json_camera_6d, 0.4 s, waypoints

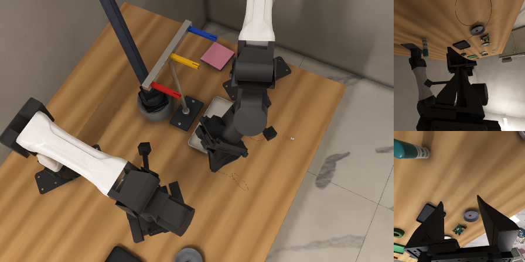R -95 163 906, 10 40 91, 95 -32 4, 75. L 40 79 828, -58 71 41, 36 67 -65, 4. Camera 1785, -12 -40 -91
{"right": {"position": [-0.095, 0.163, 0.906], "rotation": [-0.304, -0.858, 0.413, 0.948, -0.316, 0.040], "gripper": 0.075}, "left": {"position": [0.040, 0.079, 0.828], "rotation": [0.735, 0.229, 0.638, 0.359, 0.667, -0.653], "gripper": 0.004}}

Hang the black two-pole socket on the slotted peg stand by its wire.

{"right": {"position": [-0.095, 0.163, 0.906], "rotation": [-0.306, -0.858, 0.413, 0.947, -0.318, 0.041], "gripper": 0.075}, "left": {"position": [0.033, 0.013, 0.764], "rotation": [0.340, 0.355, 0.871, 0.556, 0.671, -0.491], "gripper": 0.000}}
